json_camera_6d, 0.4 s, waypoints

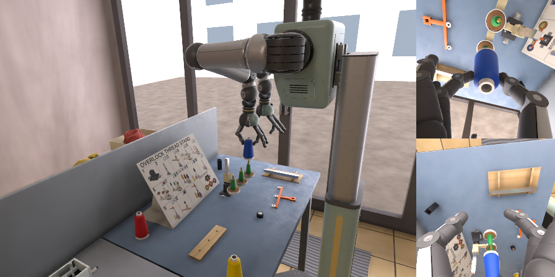R 304 -45 1467, 5 94 33, 85 13 -51, 56, tips 0 -38 145, 23 102 129, 0 36 146, -23 103 129. L 194 16 1292, 4 94 34, -96 -5 27, 33, tips 0 27 144, 23 -78 145, 0 -23 146, -23 -82 144. Base. Camera 701, -5 -94 -33
{"right": {"position": [0.304, -0.045, 1.467], "rotation": [0.526, -0.303, 0.794, 0.849, 0.132, -0.512], "gripper": 0.056, "thumb": [0.000, -0.038, 0.145], "index": [0.023, 0.102, 0.129], "middle": [0.000, 0.036, 0.146], "ring": [-0.023, 0.103, 0.129]}, "left": {"position": [0.194, 0.016, 1.292], "rotation": [-0.277, 0.342, -0.898, -0.960, -0.055, 0.275], "gripper": 0.033, "thumb": [0.000, 0.027, 0.144], "index": [0.023, -0.078, 0.145], "middle": [0.000, -0.023, 0.146], "ring": [-0.023, -0.082, 0.144]}, "base": [0.000, 0.000, 0.000]}

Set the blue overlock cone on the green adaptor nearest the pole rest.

{"right": {"position": [0.305, -0.045, 1.467], "rotation": [0.527, -0.303, 0.794, 0.848, 0.132, -0.512], "gripper": 0.057, "thumb": [0.000, -0.038, 0.145], "index": [0.023, 0.103, 0.129], "middle": [0.000, 0.037, 0.147], "ring": [-0.023, 0.103, 0.129]}, "left": {"position": [0.196, 0.046, 1.304], "rotation": [-0.277, 0.343, -0.897, -0.960, -0.056, 0.275], "gripper": 0.018, "thumb": [0.000, 0.010, 0.139], "index": [0.023, -0.078, 0.145], "middle": [0.000, 0.002, 0.136], "ring": [-0.023, -0.082, 0.144]}, "base": [0.000, 0.000, 0.000]}
